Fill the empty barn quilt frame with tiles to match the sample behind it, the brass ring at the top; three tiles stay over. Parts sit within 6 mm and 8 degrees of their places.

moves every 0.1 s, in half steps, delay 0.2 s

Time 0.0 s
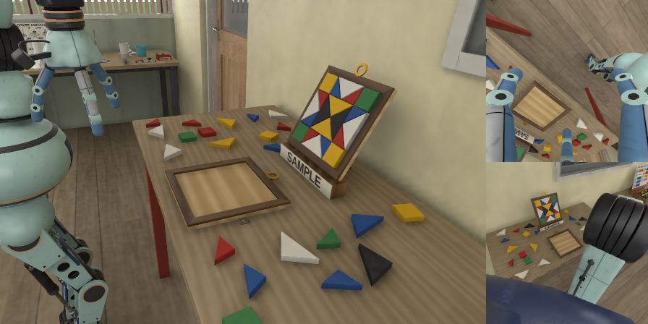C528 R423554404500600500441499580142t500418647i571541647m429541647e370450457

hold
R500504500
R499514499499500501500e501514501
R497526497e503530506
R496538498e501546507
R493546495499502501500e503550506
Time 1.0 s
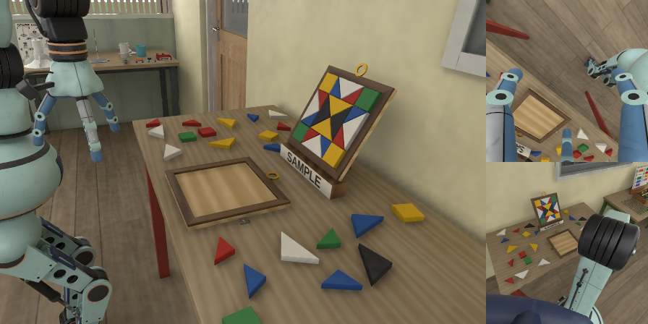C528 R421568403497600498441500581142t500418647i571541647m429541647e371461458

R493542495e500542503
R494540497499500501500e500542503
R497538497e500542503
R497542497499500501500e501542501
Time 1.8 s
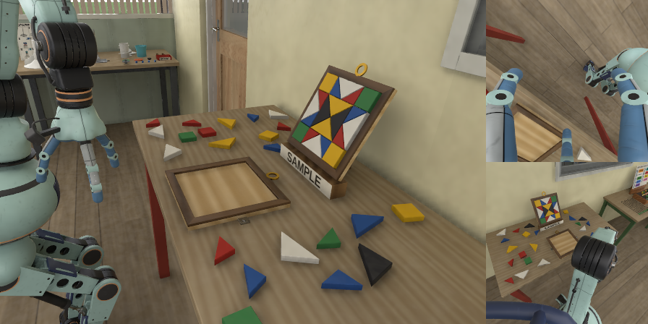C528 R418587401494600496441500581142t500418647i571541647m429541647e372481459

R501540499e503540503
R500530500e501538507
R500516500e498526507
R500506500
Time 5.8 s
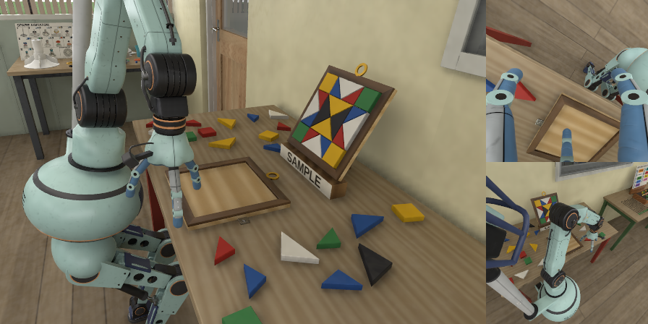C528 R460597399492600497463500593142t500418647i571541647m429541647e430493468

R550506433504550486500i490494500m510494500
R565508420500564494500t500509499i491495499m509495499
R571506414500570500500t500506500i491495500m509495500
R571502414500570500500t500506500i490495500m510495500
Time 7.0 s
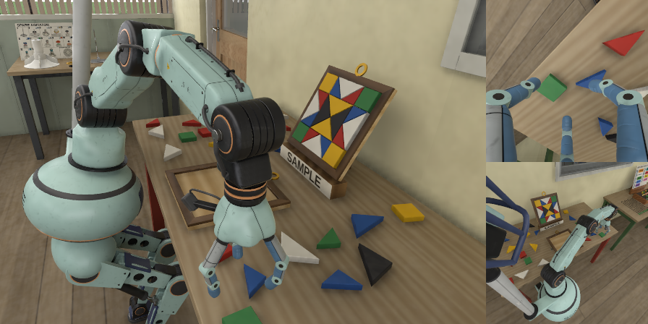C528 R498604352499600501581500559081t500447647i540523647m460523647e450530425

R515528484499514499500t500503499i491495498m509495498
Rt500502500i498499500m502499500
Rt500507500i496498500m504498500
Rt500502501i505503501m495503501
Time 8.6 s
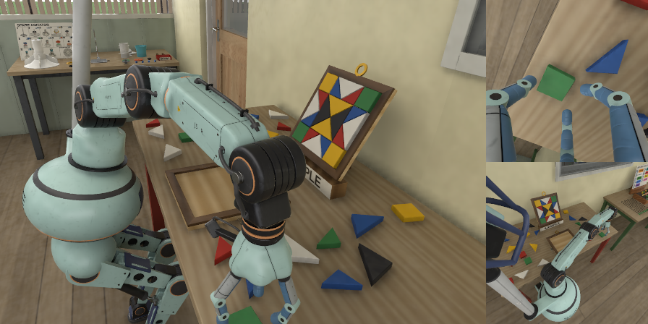C528 R504612346500600500590500543066t500439647i527516647m473516647e454549417

R499518499500496500500
R496534498500494500500
R497536497500496500500
R499528499
R500516500
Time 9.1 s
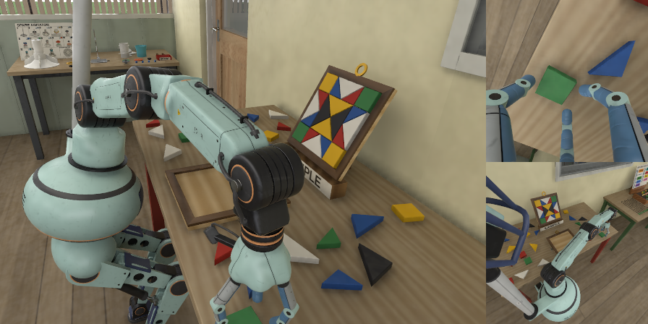C528 R503616346500600500589500545066t500438647i526515647m473516647e454549417

hold
hold
Rt500508500i498498500m502499500
hold
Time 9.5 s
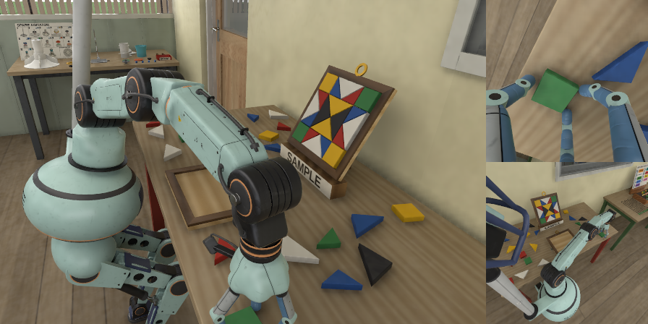C528 R503620346500600500589500546066t500438647i526515647m473516647e454550416

Rt500508500i498499500m502499500
Rt500508500i497499500m502499500
Rt500508500m502498500
Rt500508499m502498500
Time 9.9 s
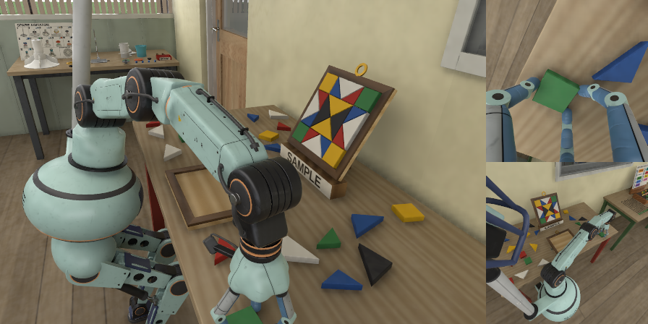C528 R503620346500600500589500546058t500445647i524514647m475515647e454550416

Rt500508499i498497500
Rt500508500i499496500
Ri498495499m501496500
Rt500507500i498494499m501495500
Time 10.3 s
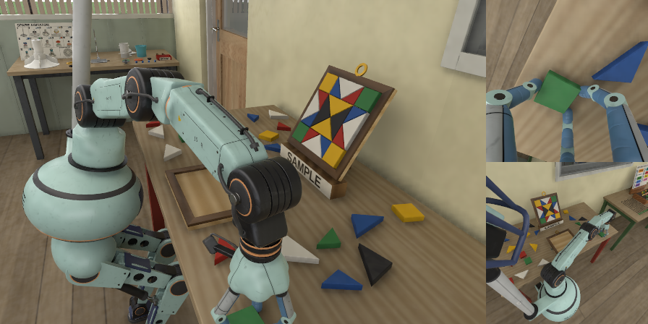C528 R503620346500600500589500546055t500449646i523515648m475515647e454550416

hold
hold
R500472500
R501446504
R503450524
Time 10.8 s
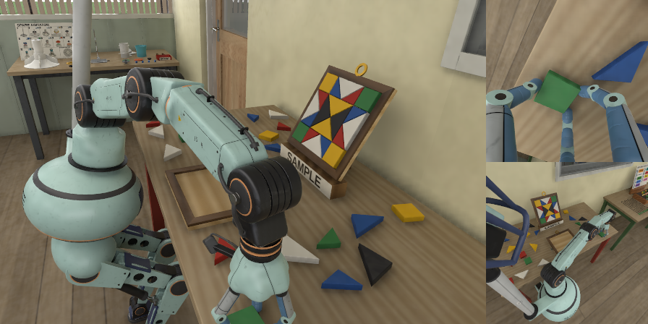C528 R503620346500600500589500546055t500449647i523515648m475515648e454550416

R506464551
R512472584500502500500
R517476608500504500500
R518484621
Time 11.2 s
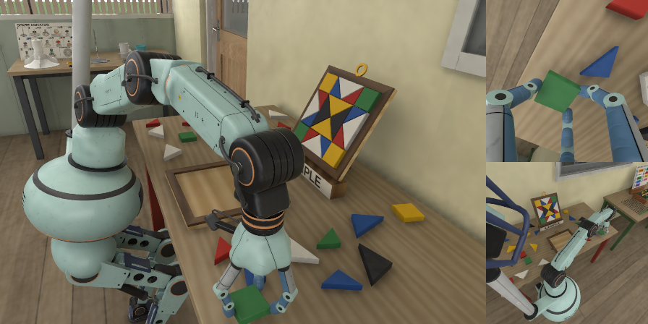C528 R504610351500600500589500546055t500449647i523515648m475515648e454540422

R518492624501502501500
R518498624501504501500
R518500624
R517500623503504500500
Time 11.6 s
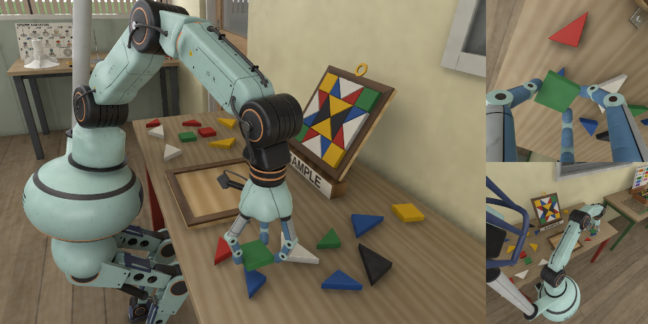C528 R508607376500600500590500544055t500449647i523515648m475515648e454520440

R517498623
R518498621501502501500
R520500623500504500500
R520506623
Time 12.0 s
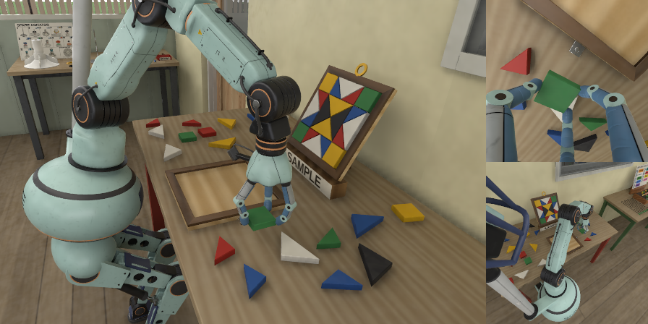C528 R511607404500600500591500541055t500449647i523515648m475515648e453509457

R517510617503502500500
R514514596503502500500
R510516567
R504510534
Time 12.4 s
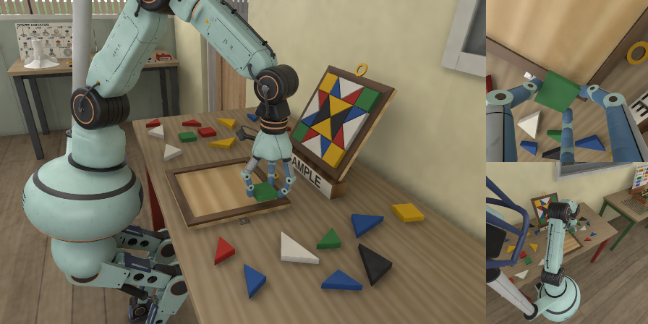C528 R515608427500600499592500539055t500449647i523515648m475515648e451504471

hold
R500500500
hold
hold
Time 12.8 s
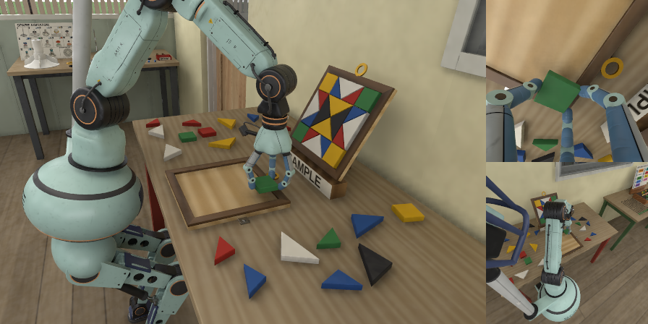C528 R516610440500600500592500538055t500449647i523515648m475515648e451503475

R500504494500502500500
R500510492500504500500
R500518494
R500522500
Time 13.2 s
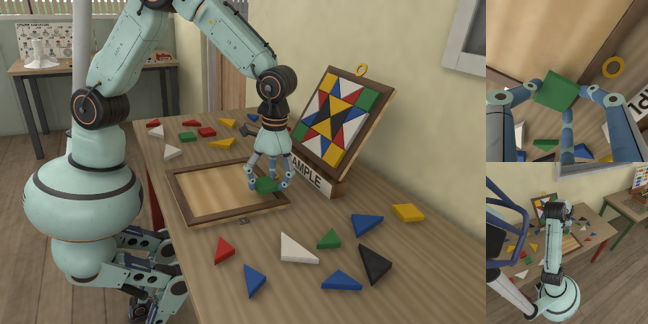C528 R516610439500600500593500538055t500449647i523515648m475515648e451503474

R500518500
R500512500
R501506499
R503502500
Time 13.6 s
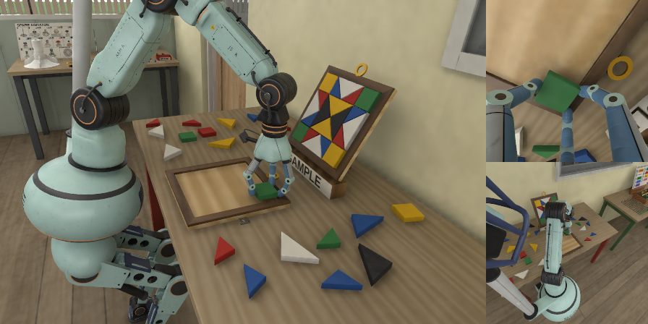C528 R516615439500600500593500537055t500449647i523515648m475515648e453505473

Rm501497500
Ri499496499
R501500499
hold
Rt500493499i503500499m498500499
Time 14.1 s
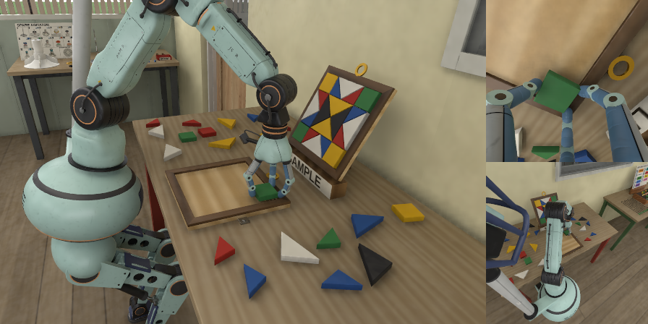C528 R517615438500600500593500537055t500449647i523515648m476515648e453505473

Rt500493500i503499500
Rt500493500i504498500
Rt500494499i502500499m499500500
Rt500496500i501502500
Ri500502499
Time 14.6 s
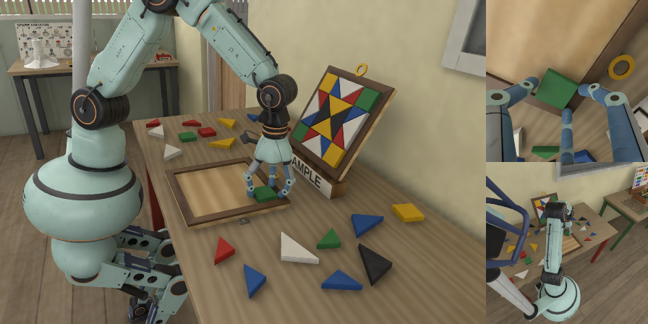C528 R517615438500600500593500537061t500443647i526514647m474515648e453505473

hold
Rt500499500
hold
Rt500499500
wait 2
R500474500i499500500
R500450506501502501500
